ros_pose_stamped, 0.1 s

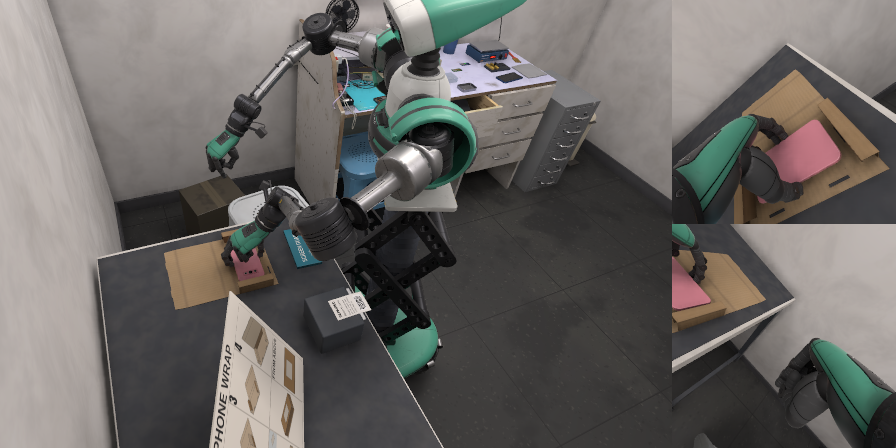R 528 -112 92, 0 0 -100, 78 62 0, 0, tips 21 44 80, 17 47 124, 6 43 75, -10 41 66, -22 38 59. L 435 163 21, -1 -2 -100, -93 -36 1, 66, tips 15 -6 125, 24 -87 125, 6 -88 125, -10 -42 56, -22 -41 51. Base. Camera 290 1024 995, -8 -72 -69, -100 3 9
right_pose: {position: {x: 0.5281, y: -0.1115, z: 0.0920}, orientation: {x: 0.433, y: 0.901, z: -0.001, w: 0.002}}
right_gripper: {position: 0.0000}
right_thumb: {thumb_x: 0.0209, thumb_y: 0.0442, thumb_z: 0.0801}
right_index: {index_x: 0.0173, index_y: 0.0474, index_z: 0.1241}
right_middle: {middle_x: 0.0063, middle_y: 0.0432, middle_z: 0.0746}
right_ring: {ring_x: -0.0098, ring_y: 0.0405, ring_z: 0.0660}
right_little: {little_x: -0.0221, little_y: 0.0383, little_z: 0.0594}
left_pose: {position: {x: 0.4351, y: 0.1629, z: 0.0210}, orientation: {x: 0.825, y: -0.564, z: 0.002, w: 0.009}}
left_gripper: {position: 0.0665}
left_thumb: {thumb_x: 0.0149, thumb_y: -0.0064, thumb_z: 0.1245}
left_index: {index_x: 0.0237, index_y: -0.0874, index_z: 0.1252}
left_middle: {middle_x: 0.0065, middle_y: -0.0884, middle_z: 0.1252}
left_ring: {ring_x: -0.0103, ring_y: -0.0421, ring_z: 0.0561}
left_little: {little_x: -0.0217, little_y: -0.0413, little_z: 0.0509}
base: {forward: 0.0000, left: 0.0000, turn_left: 0.000}

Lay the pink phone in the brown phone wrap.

right_pose: {position: {x: 0.5280, y: -0.1117, z: 0.0921}, orientation: {x: 0.433, y: 0.901, z: -0.001, w: 0.002}}
right_thumb: {thumb_x: 0.0208, thumb_y: 0.0443, thumb_z: 0.0801}
right_index: {index_x: 0.0172, index_y: 0.0476, index_z: 0.1242}
right_middle: {middle_x: 0.0063, middle_y: 0.0432, middle_z: 0.0745}
right_ring: {ring_x: -0.0098, ring_y: 0.0405, ring_z: 0.0659}
right_little: {little_x: -0.0214, little_y: 0.0387, little_z: 0.0594}
left_pose: {position: {x: 0.4337, y: 0.1623, z: 0.0172}, orientation: {x: 0.825, y: -0.565, z: 0.002, w: 0.010}}
left_gripper: {position: 0.0519}
left_thumb: {thumb_x: 0.0159, thumb_y: -0.0236, thumb_z: 0.1233}
left_index: {index_x: 0.0227, index_y: -0.0748, index_z: 0.1246}
left_middle: {middle_x: 0.0063, middle_y: -0.0830, middle_z: 0.1248}
left_ring: {ring_x: -0.0105, ring_y: -0.0423, ring_z: 0.0558}
left_little: {little_x: -0.0213, little_y: -0.0413, little_z: 0.0508}
base: {forward: 0.0001, left: -0.0001, turn_left: -0.001}
